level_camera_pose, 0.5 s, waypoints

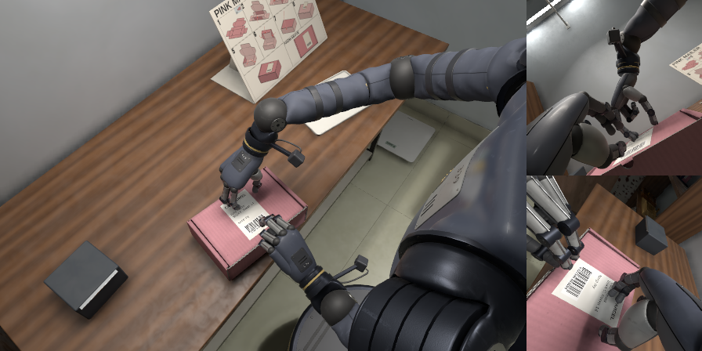R -55 774 469, 5 100 4, -78 7 -62, 43, tips 15 19 124, 24 79 126, 7 76 125, -10 40 66, -21 39 59. L 1 755 374, -58 47 66, 31 88 -35, 16, tips 15 -31 124, 24 -62 125, 6 -62 125, -10 -40 66, -21 -39 60. Base. Camera 1648, -1 83 56, 100 2 0
R486693367505600504422507438043t500500500i500500500m500500500r500500500l500500500 L500689344442547566531588465016t500500500i500500500m500500500r500500500l500500500 B500500500

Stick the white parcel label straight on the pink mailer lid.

R487696369508600506422510439038t500501501i499492499m499501501l499500500 L492689340443547567531588465016 B500500499
